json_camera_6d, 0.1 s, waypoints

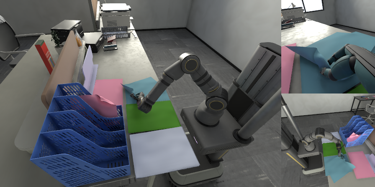R -44 23 953, -65 11 75, 58 -55 60, 0, tips 14 33 103, 14 46 104, 6 37 53. Camera 687, 2 -72 -69
{"arm": {"position": [-0.044, 0.023, 0.953], "rotation": [-0.480, -0.827, -0.293, 0.584, -0.551, 0.596], "gripper": 0.000, "thumb": [0.014, 0.033, 0.103], "index": [0.014, 0.046, 0.104], "middle": [0.006, 0.037, 0.053]}}

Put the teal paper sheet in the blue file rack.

{"arm": {"position": [-0.040, 0.019, 0.941], "rotation": [-0.480, -0.827, -0.293, 0.585, -0.551, 0.596], "gripper": 0.000, "thumb": [0.013, 0.039, 0.101], "index": [0.014, 0.041, 0.102], "middle": [0.006, 0.038, 0.053]}}
